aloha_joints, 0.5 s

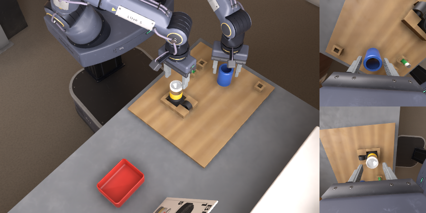R joints -12 37 13 86 -28 68 -63, 498 -85 883, 0 0 -100, -99 -15 0, 58. L joints -37 53 -38 79 11 59 132, 546 100 816, 0 0 -100, -79 -62 0, 64. Torso joints 405. Base. Camera 1027 -575 1844, -42 34 -84, 64 77 -2
[-0.640, 0.930, -0.665, 1.378, 0.201, 1.030, 2.309, 0.58, -0.207, 0.650, 0.223, 1.502, -0.495, 1.190, -1.098, 0.53, 0.405, 0.000, 0.000, 0.000]

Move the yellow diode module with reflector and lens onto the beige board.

[-0.649, 0.915, -0.671, 1.369, 0.195, 1.055, 2.313, 0.58, -0.199, 0.671, 0.216, 1.519, -0.505, 1.152, -1.092, 0.53, 0.405, 0.000, 0.000, 0.000]
